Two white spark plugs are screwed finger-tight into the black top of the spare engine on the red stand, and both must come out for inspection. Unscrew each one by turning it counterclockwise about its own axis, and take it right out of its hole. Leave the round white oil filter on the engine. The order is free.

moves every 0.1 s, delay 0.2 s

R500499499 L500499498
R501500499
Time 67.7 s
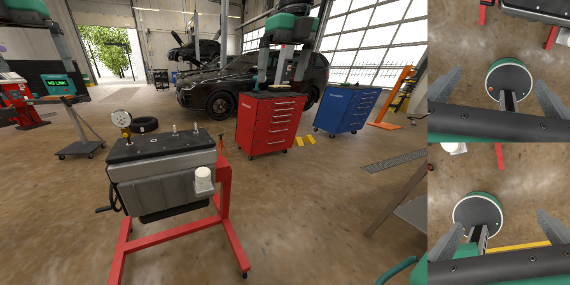C529 R544509352500600500595499533110e605485288 L400504339499600500594501533110e400485252

R506503501502502501500
R514507503505505503500
R522513506508508506500e525511488
R528520509510510508500e533516484
R531527510511511510500e540523482
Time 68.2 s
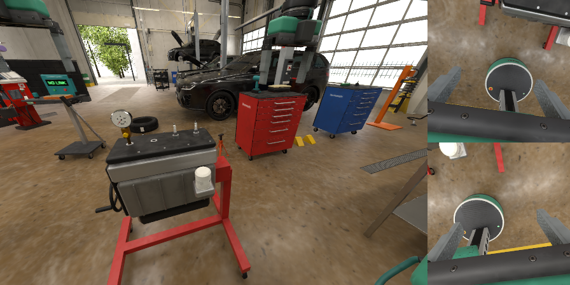C529 R547511353499600503596500529110e608487287 L400504339499600500594501533110e401485252

R530533511512511512500e544530482
R524538510513510515500e546538482
R515540507513508517500e545544484
R503540503512506518500e541547488
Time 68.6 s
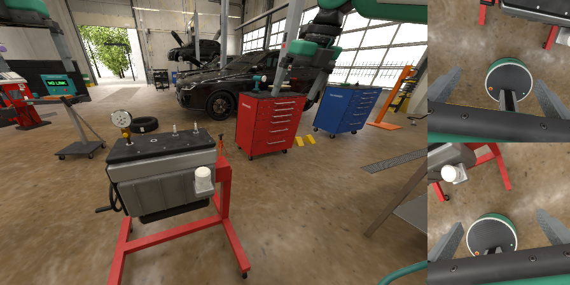C529 R559522358486597520598511515110e625496279 L400504339499600500594501533110e400485253

R491537500511503518500e534548493
R482532496509500518500e528547497
R476526493508499517500e522543500
R474519491507498515500e516537503
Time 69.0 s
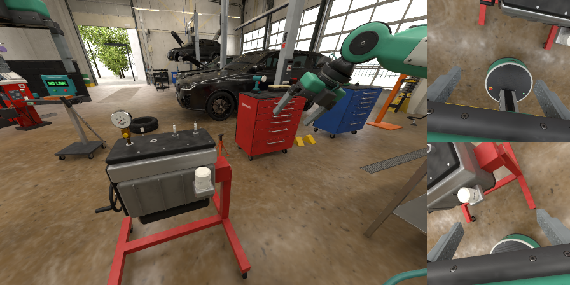C529 R561540361464585538593535510110e642516274 L400504339499600500594501533110e400485253

R477513490505497512500e511530504
R483507491503497509500e506520504
R491502494e503510503
Re500502502
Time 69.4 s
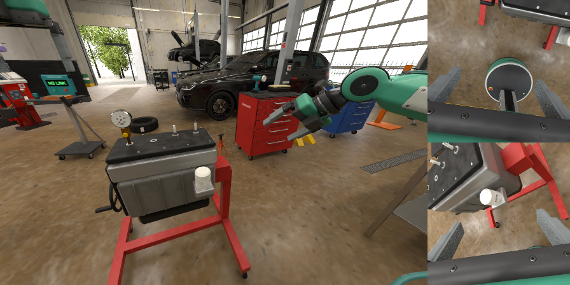C529 R551549358445571544583553517110e650532275 L400503339499600500594501533110e400485253

R499499499
hold
L499500499
hold
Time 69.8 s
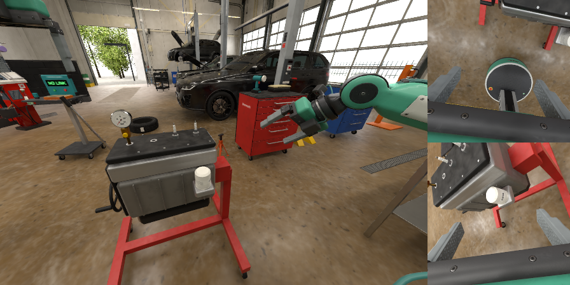C529 R549550357442568544580556519110e651535275 L400503339499600500594501533110e400485253

R500499498
R500498497
hold
hold
hold
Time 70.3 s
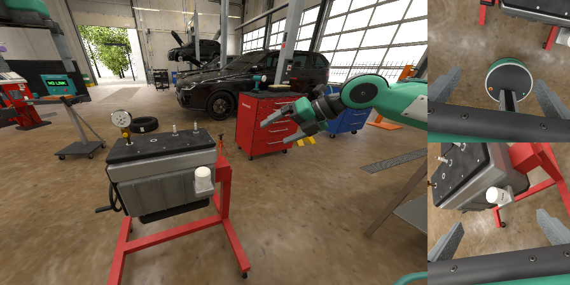C529 R549550357442568544580556519110e651535275 L400504339499600500594501533110e400485253

R501500499500500500495
R503502499500500500490
R508509500
R514516502501500500495e507521497
R521525506e507515488
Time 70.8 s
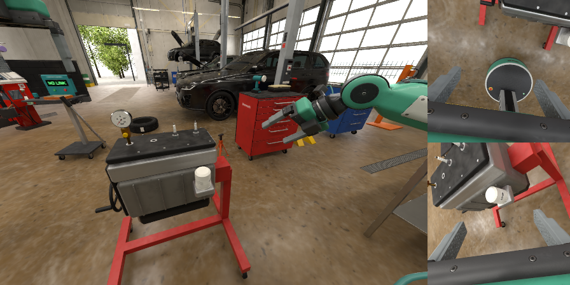C529 R550550357442568544580556519100e651536275 L400504339499600500594501533110e400485253

R527531508500500500495e506505480
R529535510
R528536513500500499495 L499499498
R521532516
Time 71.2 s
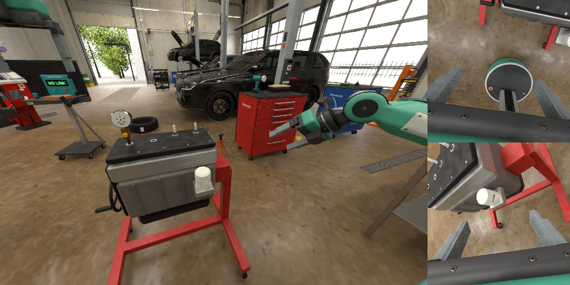C529 R558560360441568544580557519090e654542270 L400504339499600499594501533110e400485253

R512526517500501499494
R503518518
R495511518500500499496
R486503519500501499500
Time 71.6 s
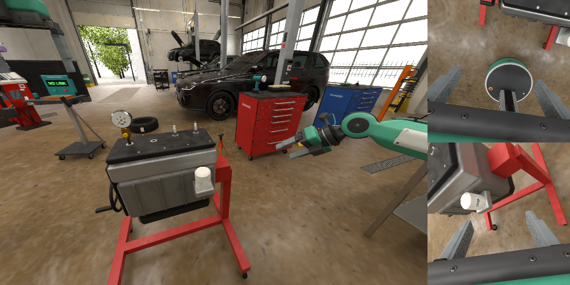C529 R567574367441568544580557519079e655544268 L400504339499600500594501533110e400485253

R480500519499502498494
R478498519499503496500
R477496519499503495496e474576564
R473493521499504494500e462566567
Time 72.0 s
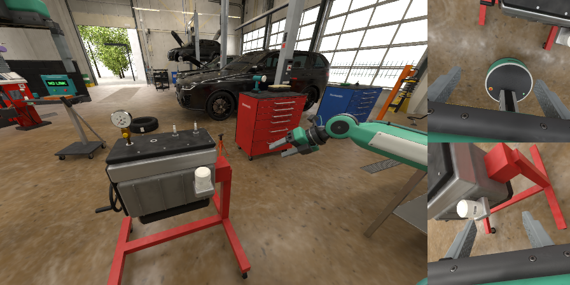C529 R561577376444570544582555517069e652564288 L400504339499600500594501533110e400485253

R465489522499505492494e450547571
R460488524498506490500e442526571
R456486524498506489496
R452484523499506488500
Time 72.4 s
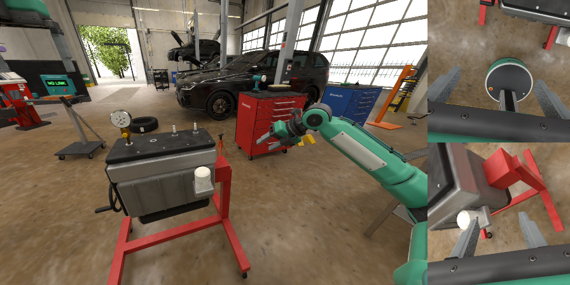C529 R551575384452575546587548512059e638582308 L400504339499600500594501533110e400485252

R448482523499506489494
R444481523498506489500
R441482523498506489495e431469540
R438483523498506489500e433458532
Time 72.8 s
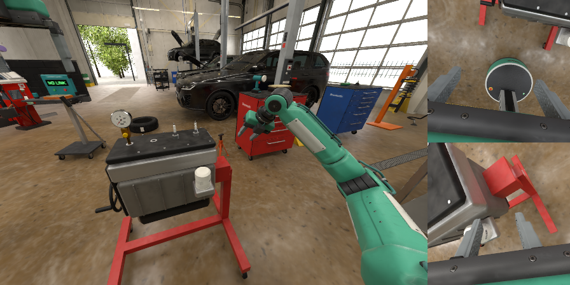C529 R532569395469583547594534502049e611582334 L400504339499600500594501533110e400485252

R437484523498506489500e435451523 Le501502504
R437487523499506490500e431455517
R438490522499506490500
R443494520499505491500
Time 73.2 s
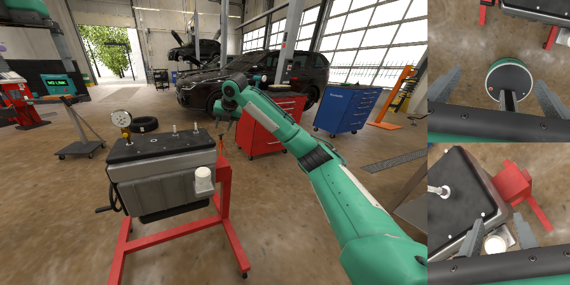C529 R506563405487588545598518493044e583566347 L400504339499600500594501533110e400485252

R450497517499505492500
R463499513500504494500
R474499509500502496500
R486500506
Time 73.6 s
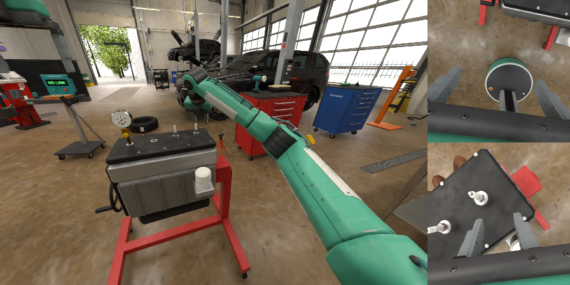C529 R482560413503590543599504484044e552553349 L400504338499600500594501533110e401485252

R494500503
R499500502501500500500
hold
hold
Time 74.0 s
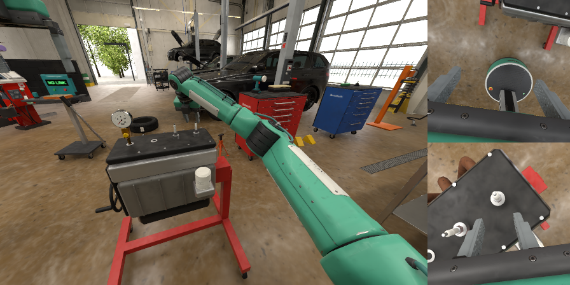C529 R474560416508590543598500482044e541550347 L400504338499600500594501533110e401485252

R501499499500500500500
hold
hold
hold
hold
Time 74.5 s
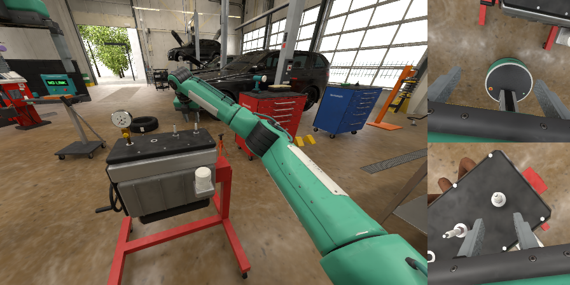C529 R474560417508590543598500482044e540550347 L400504338499600500594501533110e400485252

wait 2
R502503502
R503508505
R504516511
R504521515
R504525515
R504524513500500500493
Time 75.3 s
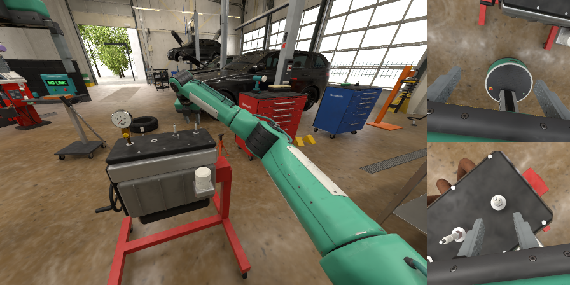C529 R474564419508590543598500481044e540552347 L400504338499600500594501533110e400485252

R504522511
R503518509
R501512505
R501506501
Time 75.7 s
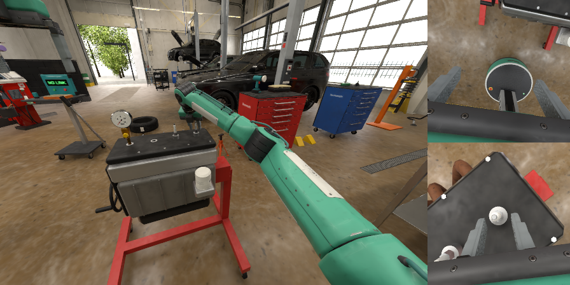C529 R476574426508590543598500481037e540557348 L400504338499600500594501533110e400485252

hold
R501499499
hold
hold
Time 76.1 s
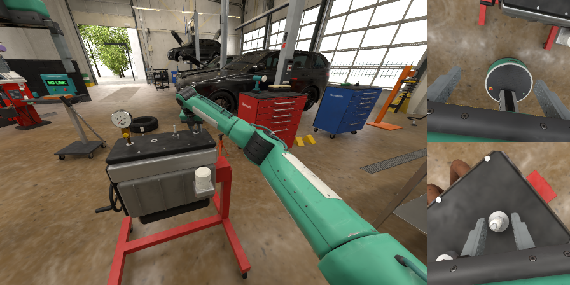C529 R476578427508590543598500482037e540559348 L400504338499600500594501533110e400485252

R501499499500500500463
R501498499
hold
hold
hold
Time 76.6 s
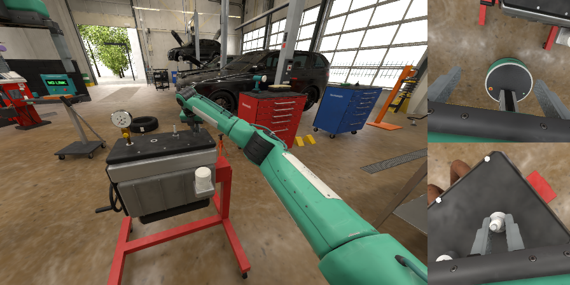C529 R476578428508590543598500482016e540558348 L400504338499600500594501533110e400485252

R501497498500499500500
R501497498501496500500
R501497498501489500500e508501502 L501499498
R501497498500481500500
R502497498500474500500
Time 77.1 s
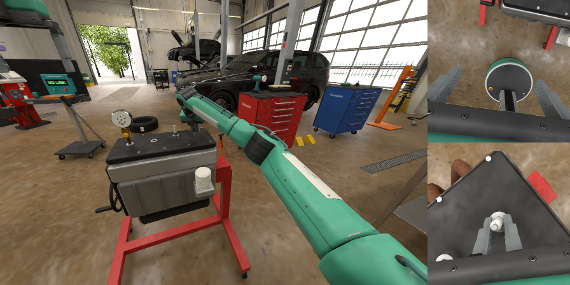C529 R476578427507590543599500484016e541559348 L400504338500600500594501533110e401485251

R502496498500468500500
R502496498500465500500e519505502
R502496498500464500500e518503500
R503496498501464500500
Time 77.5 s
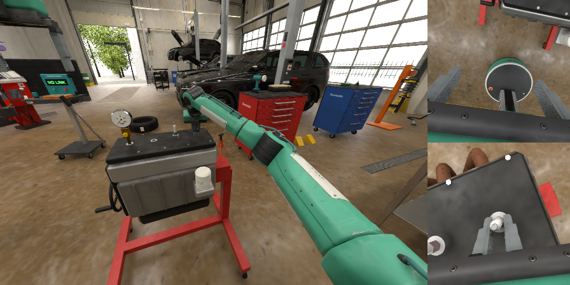C529 R476578427491590543598500519016e549561349 L400504338500600500594501533110e401485251

R503496498501464500500
R503496498500464500500
R503496498501464500500
R503496499501465500500
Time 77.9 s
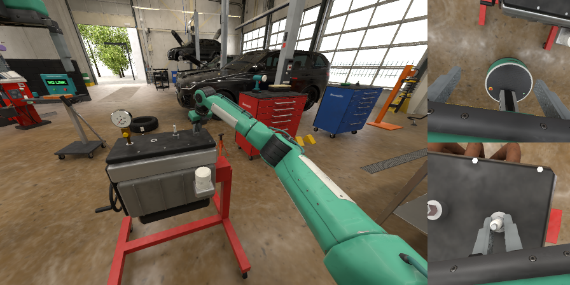C529 R476578427470590532575501567016e555563350 L400504338499600500594501533110e401485251

R503497499501466500500
R503497499501471500500
R503497499501478500500
R503498499501486500500
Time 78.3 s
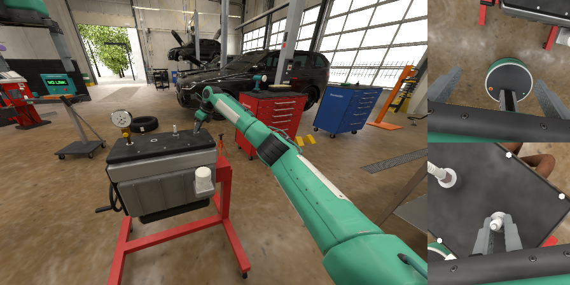C529 R476578427458590513532501595016e551561349 L400504338499600500594501533110e401485251

R503498499501493499500
R503498500500497499500
hold
hold
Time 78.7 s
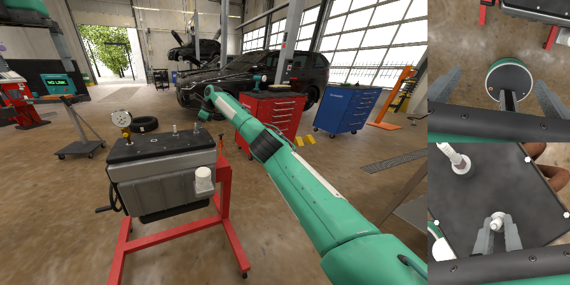C529 R475578427456590504509500600016e545558349 L400504338499600500594501533110e401485251

hold
R504498500501501500521
hold
hold
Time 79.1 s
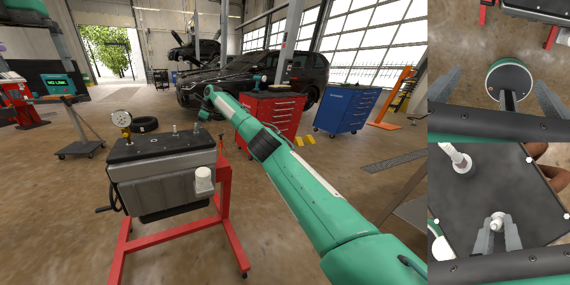C529 R475578427456590503507501600016e543557348 L400504338499600500594501533110e401485252

hold
hold
R500499497500504500500
R501498497500510500500 L501499499
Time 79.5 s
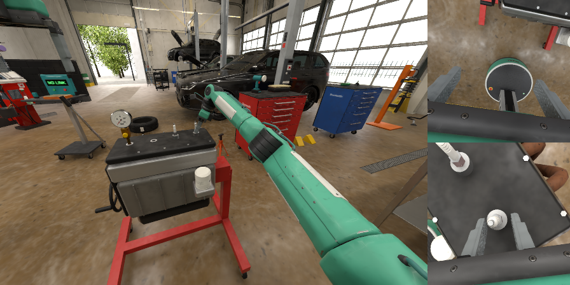C529 R476577428456590504508500600037e544557348 L400504338499600500594501533110e400485252

R502498498500524500500
R502497498500538500500e525510503
R501498498500548500500
R500498497500553500500 L500499498
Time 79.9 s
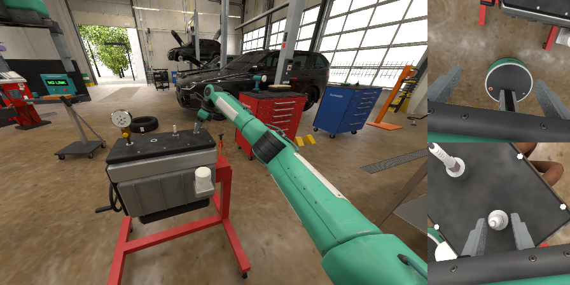C529 R476577427458590511526500597037e549560349 L400504338499600500594501533110e401485252

R499499498499556500500
R499499498500557500500
R499499499500558500500
R499499499500558500500e453485493
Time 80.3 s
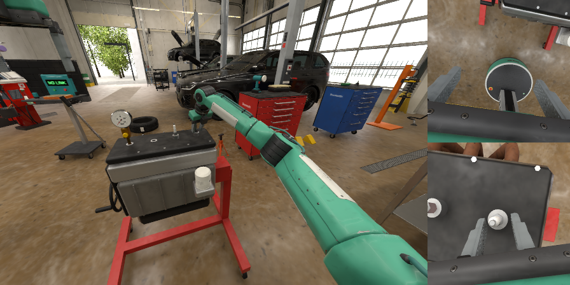C529 R476577427481590539590500544037e551561350 L400504338499600500594501533110e400485252

R500500499500554500500
R500500500501547500500
R501501499500533500500
R501500498500518500500
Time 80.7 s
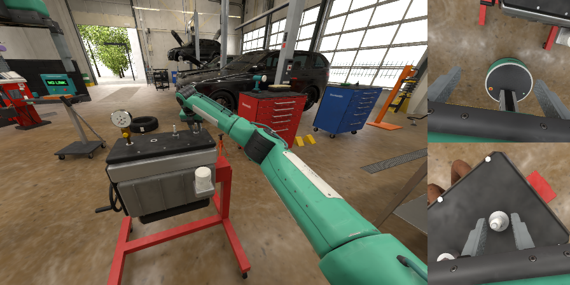C529 R476577427512590542596500473037e537556347 L400504338499600500594501533110e401485252

R503500499500508500500
hold
hold
hold
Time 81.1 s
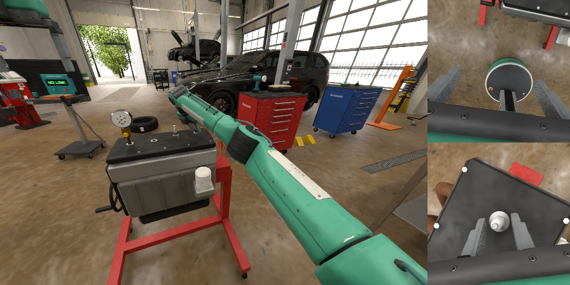C529 R476577428525590536582500443037e525553343 L400504338499600500594501533110e401485252

hold
R501499498500499500463
hold
R501499498
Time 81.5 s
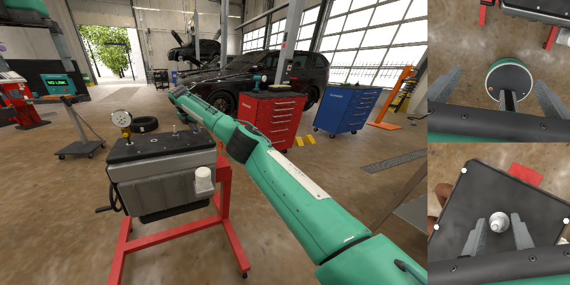C529 R476577428525590536582500443035e525553343 L400504338499600500594501533110e401485252

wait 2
R501499498500499500500
R501499498500497500500
R500498498500491500500
R500498497500483500500
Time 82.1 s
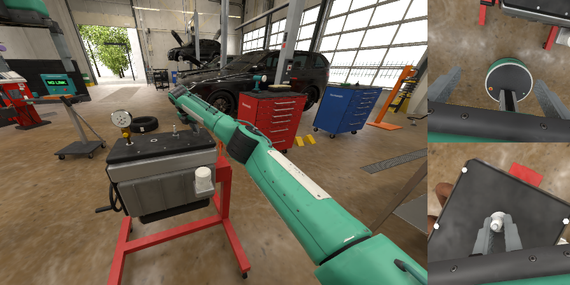C529 R476577428525590536583500444016e525553343 L400504338499600500594501533110e401485252

R501497497500474500500e532507509
R501497497500467500500
R501497497500462500500
R501496497500461500500
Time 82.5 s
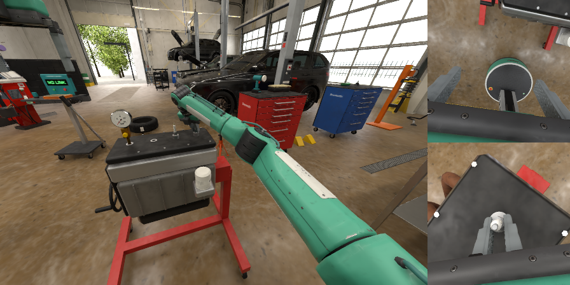C529 R476577427516590541594500465016e535555346 L400504338499600499594501533110e401485251

R502496497500460500500
R502496497500459500500
R502496497500460500500e517504501
R502496497500460500500
